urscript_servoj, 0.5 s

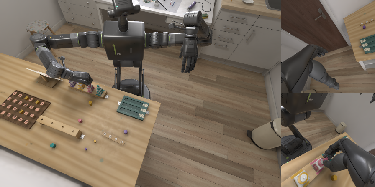R joints 121 74 -107 115 138 -77 -60, 336 -241 130, -16 6 -99, -16 98 9, 3, tips 14 36 124, 24 54 125, 6 55 125, -10 43 56, -22 42 51. L joints 153 79 -90 118 101 -104 40, 349 351 336, 0 0 -100, -100 0 0, 96, tips 15 12 123, 21 -106 124, 4 -106 125, -13 -107 122, -28 -104 102. Torso joints 190. Base. Camera 927 105 901, -55 2 -84, 0 100 2
servoj([2.1192, 1.2964, -1.8647, 2.0132, 2.4081, -1.3525, -1.0555]) # right
rq_move(246) # right
set_thumb([0.014, 0.036, 0.124]) # right
set_index([0.024, 0.054, 0.125]) # right
set_middle([0.006, 0.055, 0.125]) # right
set_ring([-0.010, 0.043, 0.056]) # right
set_little([-0.022, 0.042, 0.051]) # right
servoj([2.6751, 1.3806, -1.5675, 2.0617, 1.7681, -1.8082, 0.7054]) # left
rq_move(0) # left
set_thumb([0.015, 0.012, 0.123]) # left
set_index([0.021, -0.106, 0.124]) # left
set_middle([0.004, -0.106, 0.125]) # left
set_ring([-0.013, -0.107, 0.122]) # left
set_little([-0.028, -0.104, 0.102]) # left
set_torso([0.190])
set_base([0.000, 0.000, 0.0000])

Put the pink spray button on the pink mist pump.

servoj([2.1065, 1.3017, -1.8690, 2.0171, 2.3989, -1.3443, -1.0652]) # right
rq_move(255) # right
set_thumb([0.015, 0.049, 0.120]) # right
set_index([0.021, 0.047, 0.122]) # right
set_middle([0.006, 0.049, 0.122]) # right
set_little([-0.021, 0.042, 0.051]) # right
set_base([0.000, 0.000, 0.0002])
